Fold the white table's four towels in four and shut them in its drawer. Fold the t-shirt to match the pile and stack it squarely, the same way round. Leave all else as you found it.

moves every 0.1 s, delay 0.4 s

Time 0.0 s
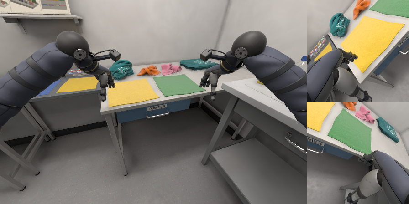C535 R561564361500600500497500600096t515488623i521606624m504606625r487607622l472604602e616559294 L451564358500600500503500400096t515512623i521394624m504394625r487393622l472396602e393554292 E499534

hold
E490502
E465506
E432512
E400517
E381520
E379521
E394518
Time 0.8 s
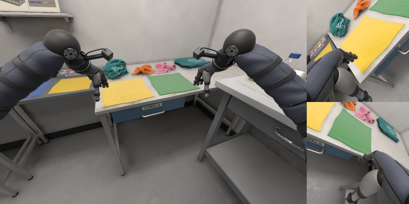C536 R550563365500600500489500599096t515488623i521606624m504606625r487607622l472604602e610558303 L441563353500600500511500401096t515512623i521394624m504394625r487393622l472396602e388553283 E495535

E425513
hold
hold
hold
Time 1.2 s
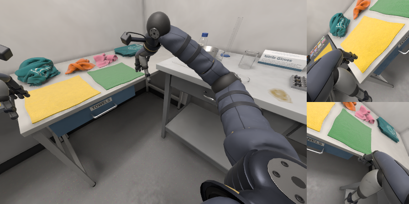C541 R479561371500600500443500582096t515488623i521606624m504606625r487607622l472604602e561556345 L388561309500600500557500418096t515512623i521394624m504394625r487393622l472396602e375551223 E466540

hold
hold
hold
hold
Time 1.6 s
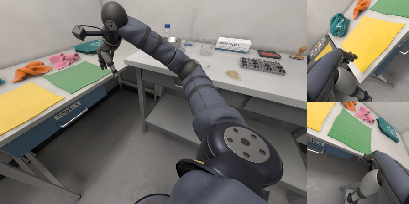C543 R452561364500600500428500570096t515488623i521606624m504606625r487607622l472604602e537556354 L375561285500600500572500430096t515512623i521394624m504394625r487393622l472396602e379551198 E455542

R500499500 L500499500
R500495500e500495500 L500495500e500495500
R500490500e500490500 L500490500e500490500
R500485499e500485500 L501485500e500485500
R500480499e500481500 L501480499e500481500
R500476500e499478500 L500476500e500478501
R501473500e499476500 L500473500e500476501
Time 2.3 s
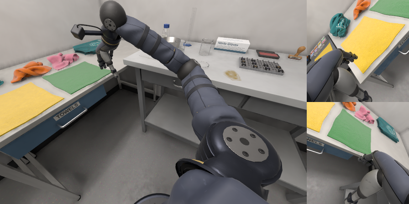C543 R451560364500600500428500569096t515488623i521606624m504606625r487607622l472604602e537555354 L375560285500600500572500431096t515512623i521394624m504394625r487393622l472396602e379550198 E455542

R500474500e499476500 L500474500e500476501
R500477500e500477500 L500478500e500478500
R500480500e501479500 L500480500e500479499
R500481500e500481500 L500481500e500481499
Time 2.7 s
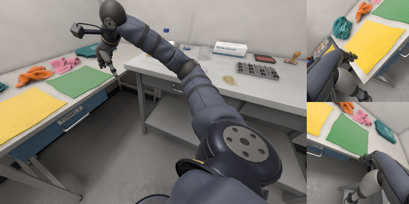C543 R451560364500600500428500569096t515488623i521606624m504606625r487607622l472604602e536556354 L375560285500600500572500431096t515512623i521394624m504394625r487393622l472396602e379552198 E455542

R500482500e500482500 L500481499e500482500
R500482500e500482500 L500481500e500482500
R500482500e500482500 L500482500e500482500
R500482500e500482500 L500482500e500482500
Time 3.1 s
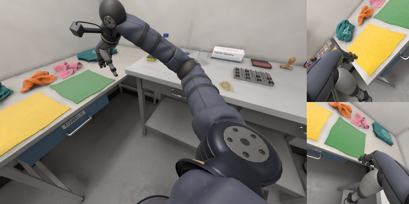C543 R451559364500600500428500569096t515488623i521606624m504606625r487607622l472604602e536556354 L375559285500600500572500431096t515512623i521394624m504394625r487393622l472396602e379551198 E455542

R500482499e500482500 L500482500e500482500
R500482499e500482500 L500482500e500482500
R500482500e500482500 L500482500e500482500
R500483500e500483500 L500482500e500482500
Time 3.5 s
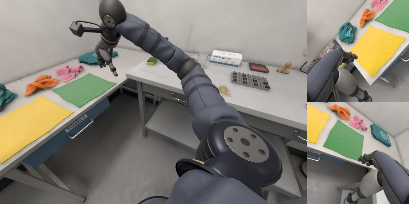C543 R451559364500600500428500569096t515488623i521606624m504606625r487607622l472604602e536555354 L375559285500600500572500431096t515512623i521394624m504394625r487393622l472396602e379550198 E455542

R500483500e500483500 L500483500e500483499
R500484500e500484500 L500484499e500484500
R500483500e500483500 L500483499e500484500
R500484500e500484500 L500484500e500484500
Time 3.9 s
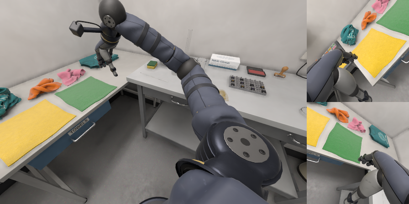C543 R451559364500600500428500569096t515488623i521606624m504606625r487607622l472604602e536555354 L375559285500600500572500431096t515512623i521394624m504394625r487393622l472396602e379550198 E455542

R501484500e500485500 L500484500e500484500
R501483500e500484500 L500484500e500484500
R500484500e500484500 L500484500e500484500
R500485500e500484500 L500485500e500485500
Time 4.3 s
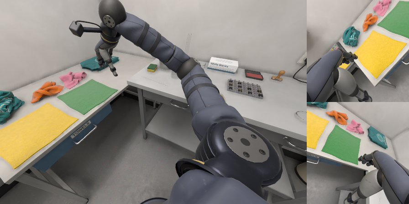C543 R451558364500600500428500569096t515488623i521606624m504606625r487607622l472604602e536555354 L375558285500600500572500431096t515512623i521394624m504394625r487393622l472396602e379550198 E455542

R500486500e501485500 L500486500e500485500
R500489500e501487500 L501489500e499487499
R500494499e502492500 L501494500e499492497
hold
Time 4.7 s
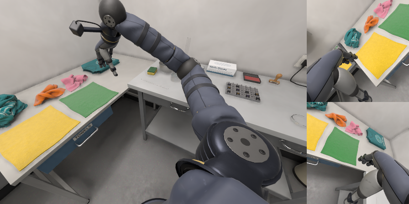C543 R451558364500600500428500569096t515488623i521606624m504606625r487607622l472604602e536555354 L375559285500600500572500431096t515512623i521394624m504394625r487393622l472396602e379550198 E455542

hold
hold
hold
hold
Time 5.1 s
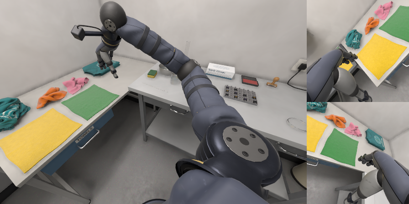C543 R451561363500600500428500569096t515488623i521606624m504606625r487607622l472604602e537556354 L375561285500600500572500431096t515512623i521394624m504394625r487393622l472396602e379551198 E455542

L500499499 E510501
E535505
E568509
E600513
E619516
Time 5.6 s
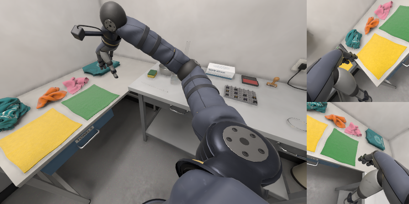C543 R451561364500600500428500569096t515488623i521606624m504606625r487607622l472604602e537556354 L375561285500600500572500431096t515512623i521394624m504394625r487393622l472396602e379551198 E455542

E623516
E608515
E578511
hold
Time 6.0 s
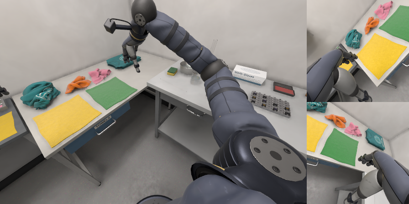C545 R485560372500600500446500584096t515488623i521606624m504606625r487607622l472604602e566555343 L392560314500600500554500416096t515512623i521394624m504394625r487393622l472396602e375550228 E469544

hold
hold
hold
hold
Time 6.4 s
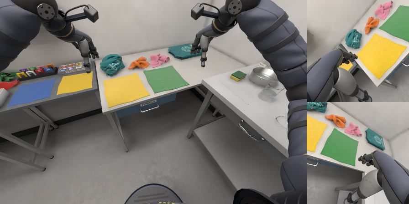C548 R554559365500600500492500600096t515488623i521606624m504606625r487607622l472604602e612553302 L444559356500600500508500400096t515512623i521394624m504394625r487393622l472396602e390549288 E496548

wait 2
B500500497
B500500486
R501500500 B500500470
R503500500 L503500500 B500500454
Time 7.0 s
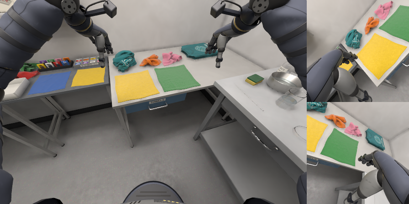C549 R563558361500600500498500600096t515488623i521606624m504606625r487607622l472604602e616553294 L453558360500600500502500400096t515512623i521394624m504394625r487393622l472396602e394548295 E500548

R504500499 B500500442
L504499500 B500500435
R502500499 B500500432
B500500433
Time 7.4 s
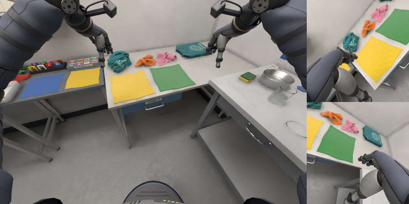C549 R563558361500600500498500600096t515488623i521606624m504606625r487607622l472604602e616553296 L453559360500600500502500400096t515512623i521394624m504394625r487393622l472396602e393548293 E500548

B500500439
B500500450
R498500500 L499500500 B500500464
L498500500 B500500480
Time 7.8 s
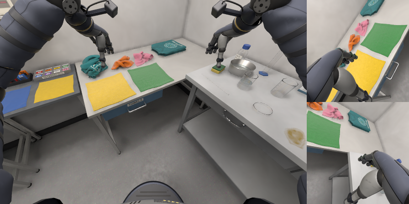C549 R563558361500600500498500600096t515488623i521606624m504606625r487607622l472604602e615553297 L453558360500600500502500400096t515512623i521394624m504394625r487393622l472396602e392548293 E500548

R497499500 L497500499 B502500494
R497499500 L496500499 B508500500
R498500501 B517500501
B527500501
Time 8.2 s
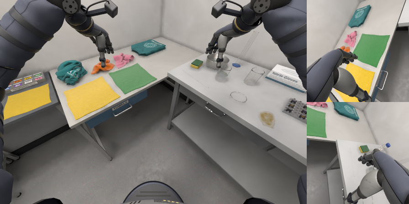C549 R563559361500600500498500600096t515488623i521606624m504606625r487607622l472604602e616553295 L453558360500600500502500400096t515512623i521394624m504394625r487393622l472396602e393548295 E500548

B536500501
B544500500
B551500500
B556500500
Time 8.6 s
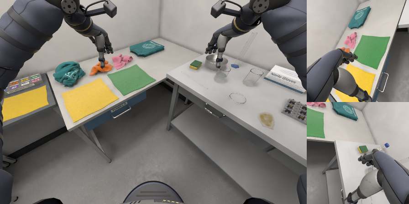C549 R563558362500600500498500600096t515488623i521606624m504606625r487607622l472604602e617553294 L453558360500600500502500400096t515512623i521394624m504394625r487393622l472396602e394548295 E500548

B561500500
B565500500
B567500500
B567500500
